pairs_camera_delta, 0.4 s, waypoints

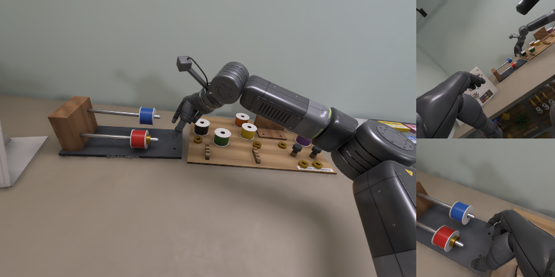R -98 -37 526, -59 74 32, -18 -51 84, 52, tips 15 1 125, 15 92 125, 6 43 74, -10 41 66, -22 39 59. L -334 159 -107, -9 40 91, -9 91 -41, 96, tips 15 12 123, 21 -106 124, 4 -106 125, -13 -107 122, -28 -104 102. Base. Head -24 20. Camera 1173, 13 -80 -59

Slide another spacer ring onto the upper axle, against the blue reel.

R: position x=+24 y=-1 z=+14 rotation rx=+11.4 ry=+7.9 rz=-22.8 grip=+1 thumb thumb_x=+0 thumb_y=-1 thumb_z=+0 index index_x=+0 index_y=+1 index_z=+0 middle middle_x=+0 middle_y=+0 middle_z=+0 ring ring_x=+0 ring_y=+0 ring_z=+0 little little_x=+0 little_y=+0 little_z=+0 | L: position x=+0 y=+0 z=+0 | base forward=+0 left=+0 turn_left=+0.0
